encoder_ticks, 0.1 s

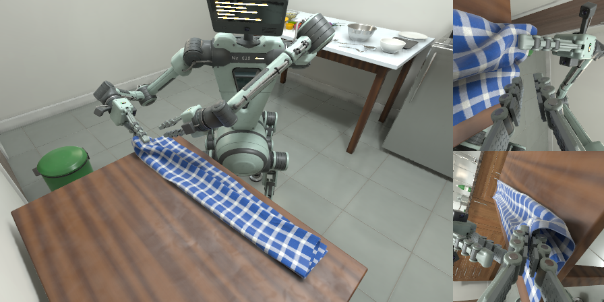R joints -18 45 43 119 -75 72 -147, 470 -356 812, 65 66 -37, -10 -41 -90, 2. L joints 121 -6 -133 80 -147 -47 -17, 449 -279 839, -38 -78 -50, -22 -45 87, 18. Torso joints 207. Camera 1164 -86 1339, -77 1 -63, -1 100 2
1840,2562,2537,3397,1196,2872,377,2,3421,1976,535,2960,373,1511,1851,18,207

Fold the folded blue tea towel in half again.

1840,2562,2537,3398,1196,2872,377,5,3429,1985,535,2981,380,1535,1852,18,207
